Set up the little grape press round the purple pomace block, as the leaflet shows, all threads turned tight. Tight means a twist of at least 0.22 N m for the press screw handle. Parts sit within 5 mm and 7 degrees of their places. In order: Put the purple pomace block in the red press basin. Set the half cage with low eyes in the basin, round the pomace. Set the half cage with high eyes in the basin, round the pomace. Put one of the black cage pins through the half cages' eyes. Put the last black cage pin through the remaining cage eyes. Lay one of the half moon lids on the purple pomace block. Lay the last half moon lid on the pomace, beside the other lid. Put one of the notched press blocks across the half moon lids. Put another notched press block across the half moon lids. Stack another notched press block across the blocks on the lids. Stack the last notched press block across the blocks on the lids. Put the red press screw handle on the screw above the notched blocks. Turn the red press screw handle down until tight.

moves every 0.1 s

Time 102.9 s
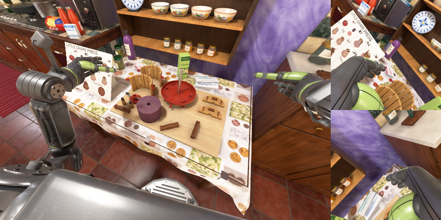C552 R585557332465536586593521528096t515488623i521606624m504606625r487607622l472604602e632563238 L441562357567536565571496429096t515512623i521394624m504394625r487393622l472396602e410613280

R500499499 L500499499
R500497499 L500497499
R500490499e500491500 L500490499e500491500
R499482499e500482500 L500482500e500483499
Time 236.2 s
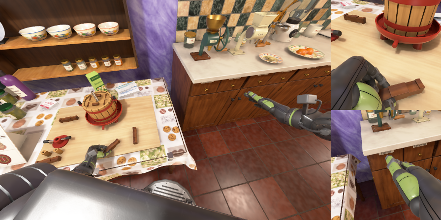C552 R582598325436574521531500595028t555604574i526641600m505654602r482645597l460623585e634556220 L419660309538579548578500438008t515470624i515438625m507457572r490460564l479461558e412601198

Li503515495m500500497r500500497l501500497
L499495501i503515495m500500497r500500497l501500498
L497485501500499500500m500500497l501499498e492493499
L489477505500495500500m500500497r500500497l500500498e490494501
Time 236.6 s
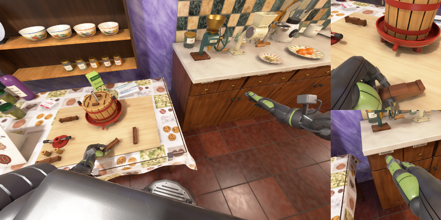C552 R582598325436574521531500595028t555604574i526641600m505654602r482645597l460623585e634556220 L418656309537579549579500439007t515469624i517438625m507457569r490460561l479460555e411600198

L476473511500489500500
L465471517500485500500t502484495m500500497r500499497l500500498
L459471519500482500500
L457472520500480500500m500500497r500499498l500499498e491513522
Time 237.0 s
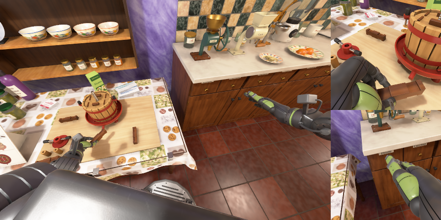C551 R582598325436574521531500595028t555604574i526641600m505654602r482645597l460623585e634556220 L403644316525579556591500460007t515469624i517438625m507457565r490459558l479460553e408601202

L458471519500480500500
L459468518500481500500m500499498r499499498
L460466517500481500500
L463463518499481500500m500499499r499499499l500499499e482509540
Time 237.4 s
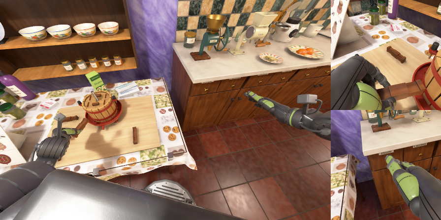C552 R582598325436574521531500595028t555604574i526641600m505654602r482645597l460623585e634556220 L385630324508579561599500488007t515469624i517438625m507456563r490458556l478459552e403607214

L467460520499482500500e478505547
L478462527500484500500e478503555
L491467537500486500500e480501567
L504475546499489501500e485498571
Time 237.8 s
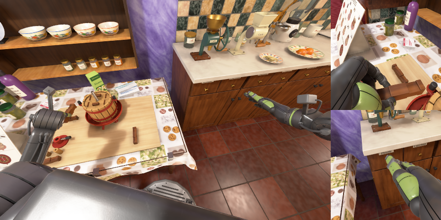C552 R582598325436574521531500595028t555604574i526641600m505654602r482645597l460623585e634556220 L377615338494579561599499510008t515469624i517438625m507455563r490458556l478458551e394609238

L515486549499493501500e493495567
L522495550500496500500e501496561
L525500548500498500500e509499554
L522502540e513500543
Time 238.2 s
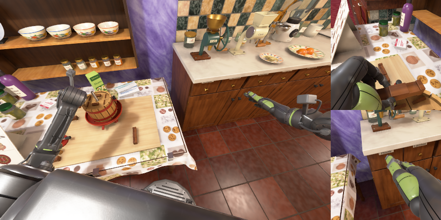C552 R582598324436574521531500595028t555604574i526641600m505654602r482645597l460623585e634556219 L386613358490579560599500516008t515469624i517438625m507455563r490458556l478458551e394607265

L517503529501500500500e512501529
L511504517t503484495r500499500e508501516
hold
L501499500
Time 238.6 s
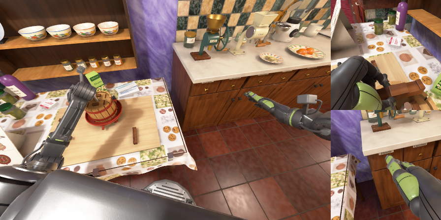C552 R582598324436574521531500595028t555604574i526641600m505654602r482645597l460623585e634556219 L390615365490579560599500516008t516469624i517438625m507455563r490457556l478458551e398607273

hold
hold
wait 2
L500499498
hold
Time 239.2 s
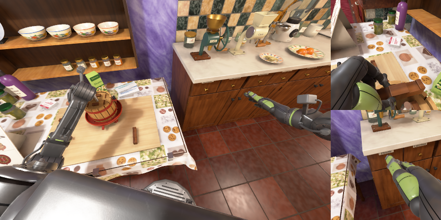C552 R582598324436574521531500595028t555604574i526641600m505654602r482645597l460623585e634556219 L390615365490579560599500516008t516469624i517438625m507455563r490457556l478458551e398607273

hold
hold
L502503498500498500500
L504507498501496500500
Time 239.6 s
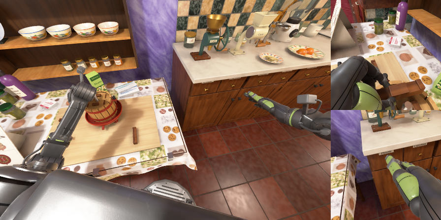C552 R582598324436574521531500595028t555604574i526641600m505654602r482645597l460623585e634556219 L390615365489579560599500517008t516469624i517438625m507455563r490457556l478458551e398608273

L503509498
L501508499500499500500
L501507499
L502505499
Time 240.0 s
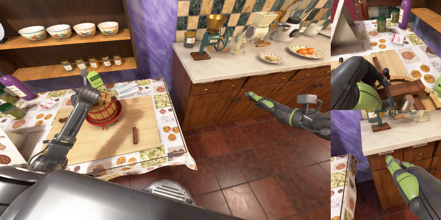C552 R582598324436574521531500595028t555604574i526641600m505654602r482645597l460623585e634556219 L391619364488579560598500520008t516469624i517438625m507455563r490457556l478458551e400610273

L501504499
L500504499
L500504499
L499505499
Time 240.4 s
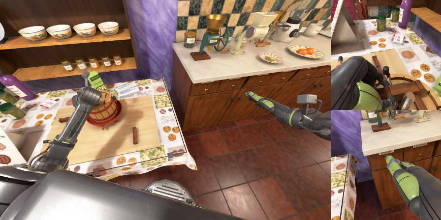C552 R582598325436574521531500595028t555604574i526641600m505654602r482645597l460623585e634556220 L391621365488579560598500520007t517469624i517437625m507455563r490457556l478458551e400610273

L499503499
hold
hold
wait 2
Lt501492498i500508498
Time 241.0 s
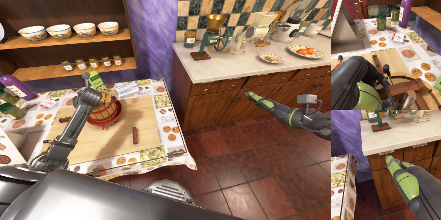C552 R582598324436574521531500595028t555604574i526641600m505654602r482645597l460623585e634556219 L391622364488579560598500520007t516469624i517437625m507455563r490457556l478458551e401610272

Lt501500500i500501500
Lt500502500i500498500
Lt500504500i501496500
Lt500504500i501496500
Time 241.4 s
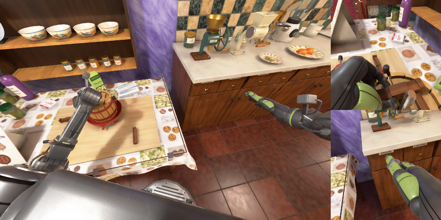C552 R582598324436574521531500595028t555604574i526641600m505654602r482645597l460623585e634556220 L391622364488579560598500520011t516472624i516435625m507455563r490457556l478458551e401610272

Li500497500
Lt499502500i499498500m500501505r500502503l500500503
Lt499502500i499498500m500502507r500503504l500501503
Lm500502507r500502506l501502506
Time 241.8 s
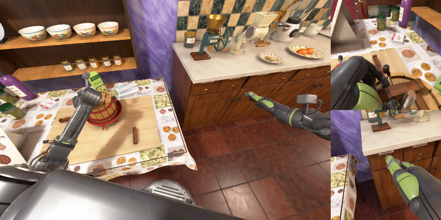C552 R582598324436574521531500595028t555604574i526641600m505654602r482645597l460623585e634556219 L391622364488579560598500520016t516475624i516431626m507457567r490459559l478459553e401610272

Li499499500m499500506l501501503
Lm499499504l500500503
Lm500500502r500500502l500500502
L500494499m500499502r500500502
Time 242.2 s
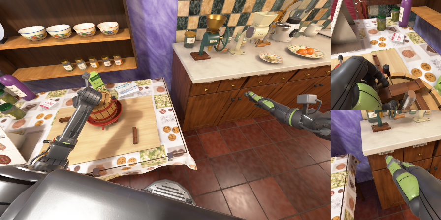C552 R582598324436574521531500595028t555604574i526641600m505654602r482645597l460623585e634556219 L391622364488579560598500520017t516476624i515430626m506457573r490460563l478460557e401610272

L500485499r500500502
L501477496501501500500r500500502l501500501
L505472491503503499500e492494498
L514477482506507498500e491498484
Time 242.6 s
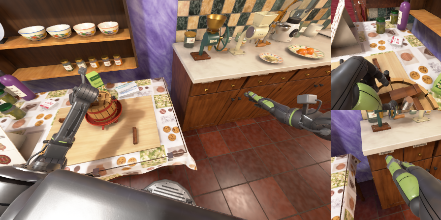C552 R582598324436574521531500595028t555604574i526641600m505654602r482645597l460623585e634556219 L392614363490578562598499518018t516476624i515430626m506456574r490460565l479460559e399609273

L524487472509511498500l500501501e493506466
L531498465511514498500e497511451
L534508462511514498500e502511442
L536517463511512498500e507510440
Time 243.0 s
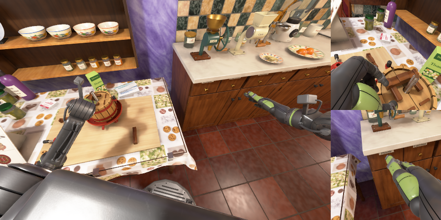C552 R582598324436574521531500595028t555604574i526641600m505654602r482645597l460623585e634556220 L405612350504568573600495498018t516476624i515430626m506456574r490460566l478461560e397612254

L536525467509509498500e511508445
L536531472506506498500e517508454
L535534476504502499500e523509464
L536536479502498500500e529513476
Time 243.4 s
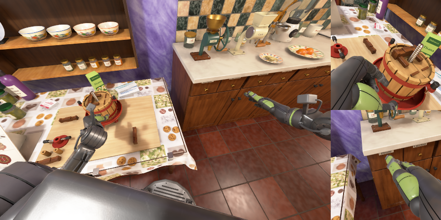C552 R582598325436574521531500595028t555604574i526641600m505654602r482645597l460623585e634556220 L421624338513560579599493489018t516476624i515430626m506456574r490460566l478461560e404616234

L538537482499495501500e536518486
L539535484496492501500e544521495
L542533485494490501500e551522502
L544529487493488502500e550520511
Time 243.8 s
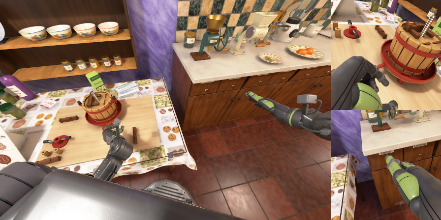C552 R582598325436574521531500595028t555604574i526641600m505654602r482645597l460623585e634556220 L438640330503563577600495500018t516476624i515430626m506456574r490460566l478461560e423624230

L544527489492487503500e551516517
L538523492492488502500e548511516
L526518494493491501500e536506511
L513511497496494501500
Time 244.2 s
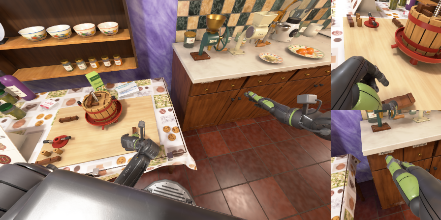C552 R582598325436574521531500595028t555604574i526641600m505654602r482645597l460623585e633556220 L453650325488571569598499518018t516476624i515430626m506456574r490460566l478461560e442629236

L504504499
L499501499
hold
hold
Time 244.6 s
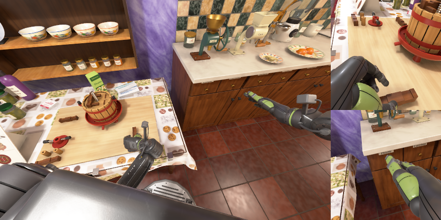C552 R582598325436574521531500595028t555604574i526641600m505654602r482645597l460623585e634556220 L455651325486572568598500520018t516476624i515430626m506456574r490460566l478461560e444630237

hold
hold
L498500501
hold
hold
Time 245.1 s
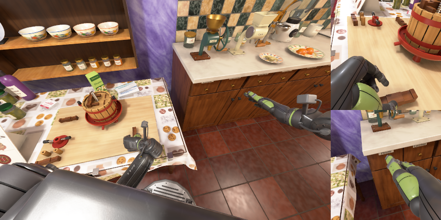C552 R582598325436574521531500595028t555604574i526641600m505654602r482645597l460623585e633556220 L454651325486572568598500520018t516476624i515430626m506456574r490460566l478461560e444630237

hold
L500506499
L500513500
L500516500
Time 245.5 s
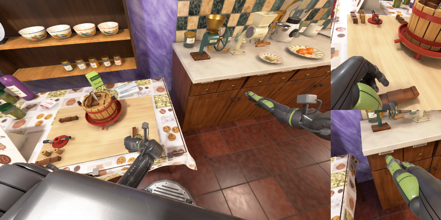C552 R582598325436574521531500595028t555604574i526641600m505654602r482645597l460623585e633556220 L454655325486572568598500520018t516476624i515430626m506456574r490460566l478461560e444630236

L499515500
L499512499
L499509499
L499505500
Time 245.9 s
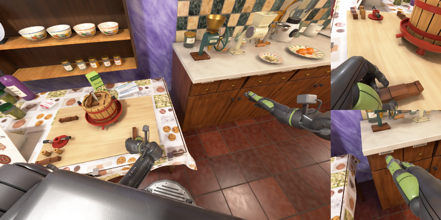C552 R582598325436574521531500595028t555604574i526641600m505654602r482645597l460623585e633556220 L454660325486572568598500520018t516476624i515430626m506456574r490460566l478461560e444630236

hold
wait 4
L500499500
hold
hold
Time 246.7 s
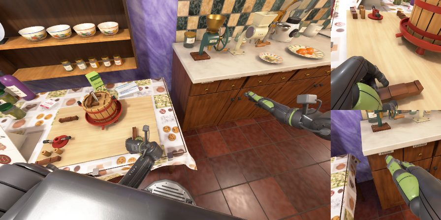C552 R582598325436574521531500595028t555604574i526641600m505654602r482645597l460623585e633556220 L455660325486572568598500520018t516476624i515430626m506456574r490460566l478461560e444630236

hold
Lt499496501i500506500
hold
Lt500496500i500506500
Lt500494500i500506500
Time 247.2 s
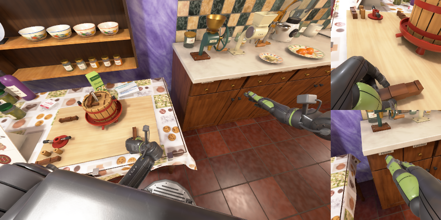C552 R582598325436574521531500595028t555604574i526641600m505654602r482645597l460623585e633556220 L455660325486572568598500520011t515472625i515436626m506456574r490460566l478461560e444630236

Li500506500
Lt500499499i500503499
Lt501493498i502509497m500500499r500500499l501500499
Lt501486496i502515495m500500497r500500497l501500497
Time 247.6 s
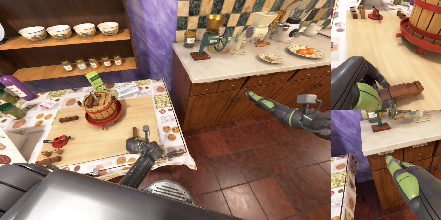C552 R582598325436574521531500595028t555604574i526641600m505654602r482645597l460623585e633556220 L455660325486572568598500520009t515471625i516439626m506456574r490460565l479461559e444630236

Lt502482494i503517494
Lt502482494m500500497r500500497l501500497
L499494500t502481494i503517494m500500497r500500497l501499497
L499486500m500500497
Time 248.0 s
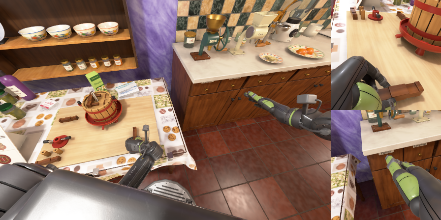C552 R582598325436574521531500595028t555604574i526641600m505654602r482645597l460623585e633556220 L455659325486572568598500520008t515470624i516439625m506456570r490460561l479461555e444630236

L495476504500503500500t502482495m500500497r500500497l500500498e493500504
L488467511500506500500m500500497r500499497l500500498e485500509
L481462519500508500500e479500513
L476462524500510500500m500500497r500499498l500499498e477499517
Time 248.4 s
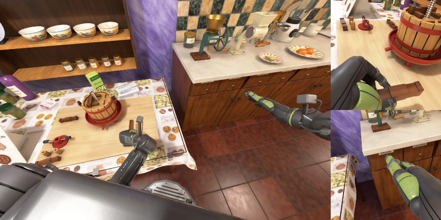C552 R582598325436574521531500595028t555604574i526641600m505654602r482645597l460623585e633556220 L449645331492572569599500511008t515470624i516439625m506456567r490459558l479460553e439630239

L473462526500510500500e476498520
L473462527500509500500m500500497r500499498e477497523
L473462527501508500500e479496527
L473462526501506500500m500499498r500499499l500499499e482496529
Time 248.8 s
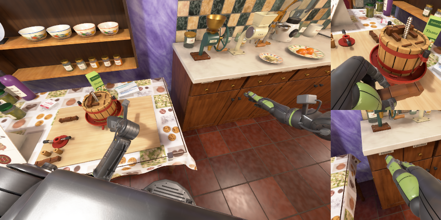C552 R582598324436574521531500595028t555604574i526641600m505654602r482645597l460623585e634556220 L439628343502572569600500498008t515470624i516439625m507456563r490458556l479460552e429628249

L472463526e486495533
L470465527e489493535
L467470528500496500500r499499499e492491535
L463477528500492500500e494490533
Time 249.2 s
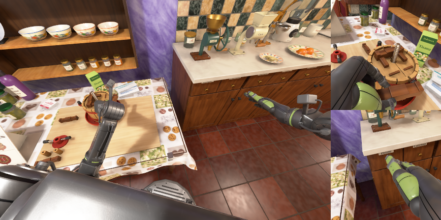C552 R582598324436574521531500595028t555604574i526641600m505654602r482645597l460623585e634556220 L425615355500572569600500500008t515470624i516439625m507455563r490458556l478459551e424626264

L461487528501490500500e494491529
L460496527501489500500e496492525
L465502523500489500500e498493520
L474504515500491501500
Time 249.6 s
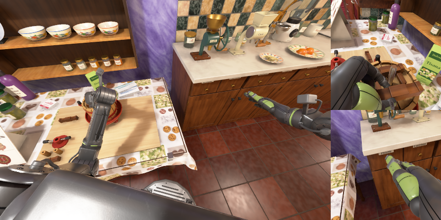C552 R582598324436574521531500595028t555604574i526641600m505654602r482645597l460623585e634556219 L410614366489572568599500515008t515470624i516439625m507455563r490457556l478459551e423622275

L485504508501494501500
L494502502
hold
hold
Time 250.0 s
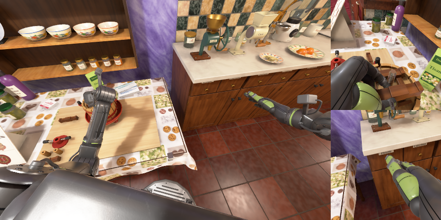C552 R582598324436574521531500595028t555604574i526641600m505654602r482645597l460623585e634556219 L407615368486571569598501519008t515470624i516439625m507455563r490457556l478459551e423621277

hold
hold
L497505499500499499500
L495510498500498498500
L497511498
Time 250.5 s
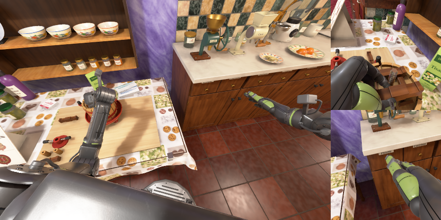C552 R582598324436574521531500595028t555604574i526641600m505654602r482645597l460623585e634556219 L406617367486572568598499520008t515470624i516439625m507455563r490457556l478459551e423621276

L499509498
L498506498
L497504499
L498504499
